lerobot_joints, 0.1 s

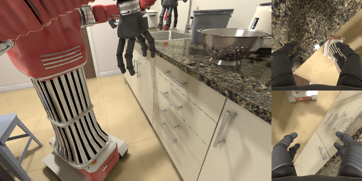R joints 94 17 -71 89 87 -97 -13, 543 11 974, 6 19 -98, 10 98 19, 106, tips 18 -61 147, 18 61 147, -18 61 147, -18 -61 147. L joints 104 67 -71 95 -84 115 -60, 484 438 1041, 0 0 -100, 0 -100 0, 106, tips 18 61 147, 18 -61 147, -18 -61 147, -18 61 147. Torso joints 342. Camera 778 -373 1122, -47 72 -51, 85 53 -4
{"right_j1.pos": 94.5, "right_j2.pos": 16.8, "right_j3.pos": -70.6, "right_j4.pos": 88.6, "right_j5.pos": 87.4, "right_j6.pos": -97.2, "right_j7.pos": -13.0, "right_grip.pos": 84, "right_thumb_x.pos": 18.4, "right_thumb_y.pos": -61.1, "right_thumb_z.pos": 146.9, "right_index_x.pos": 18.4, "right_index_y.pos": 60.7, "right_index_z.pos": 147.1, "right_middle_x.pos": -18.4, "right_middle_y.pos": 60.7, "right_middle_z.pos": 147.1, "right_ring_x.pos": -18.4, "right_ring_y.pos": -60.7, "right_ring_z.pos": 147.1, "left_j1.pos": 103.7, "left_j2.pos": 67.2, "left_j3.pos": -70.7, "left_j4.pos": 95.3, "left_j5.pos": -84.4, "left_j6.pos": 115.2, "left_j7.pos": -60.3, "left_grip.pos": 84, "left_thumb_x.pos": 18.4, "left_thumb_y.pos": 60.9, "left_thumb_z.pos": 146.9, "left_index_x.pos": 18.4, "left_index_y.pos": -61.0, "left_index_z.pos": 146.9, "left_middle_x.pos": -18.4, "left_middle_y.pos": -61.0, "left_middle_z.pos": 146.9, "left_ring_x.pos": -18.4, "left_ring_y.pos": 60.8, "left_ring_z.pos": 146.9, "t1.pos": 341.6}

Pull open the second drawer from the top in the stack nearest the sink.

{"right_j1.pos": 87.2, "right_j2.pos": 18.9, "right_j3.pos": -69.3, "right_j4.pos": 94.2, "right_j5.pos": 81.2, "right_j6.pos": -88.3, "right_j7.pos": -7.6, "right_grip.pos": 72, "right_thumb_x.pos": 18.4, "right_thumb_y.pos": -55.1, "right_thumb_z.pos": 146.9, "right_index_x.pos": 18.4, "right_index_y.pos": 49.7, "right_index_z.pos": 147.0, "right_middle_x.pos": -18.4, "right_middle_y.pos": 49.7, "right_middle_z.pos": 147.0, "right_ring_x.pos": -18.4, "right_ring_y.pos": -49.7, "right_ring_z.pos": 147.1, "left_j1.pos": 103.6, "left_j2.pos": 67.2, "left_j3.pos": -70.8, "left_j4.pos": 95.3, "left_j5.pos": -84.4, "left_j6.pos": 115.2, "left_j7.pos": -60.3, "left_grip.pos": 73, "left_thumb_x.pos": 18.4, "left_thumb_y.pos": 55.9, "left_thumb_z.pos": 146.9, "left_index_x.pos": 18.4, "left_index_y.pos": -50.0, "left_index_z.pos": 146.9, "left_middle_x.pos": -18.4, "left_middle_y.pos": -50.0, "left_middle_z.pos": 146.9, "left_ring_x.pos": -18.4, "left_ring_y.pos": 49.8, "left_ring_z.pos": 146.9, "t1.pos": 342.3}
